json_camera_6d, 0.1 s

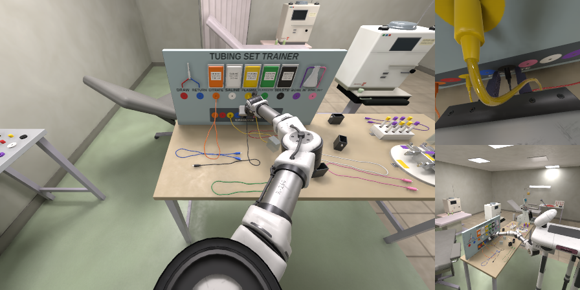R 169 -175 932, 0 3 100, 100 1 0, 32. Base. Head 0 45. Camera 624, 0 -71 -71
{"arm": {"position": [0.169, -0.175, 0.932], "rotation": [0.005, -0.999, 0.034, 1.000, 0.005, 0.002], "gripper": 0.032}, "base": [0.000, 0.000, 0.000], "head": [0.001, 0.786]}

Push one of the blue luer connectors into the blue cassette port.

{"arm": {"position": [0.169, -0.175, 0.911], "rotation": [0.005, -0.999, 0.035, 1.000, 0.005, 0.002], "gripper": 0.032}, "base": [0.000, 0.000, 0.000], "head": [0.003, 0.786]}
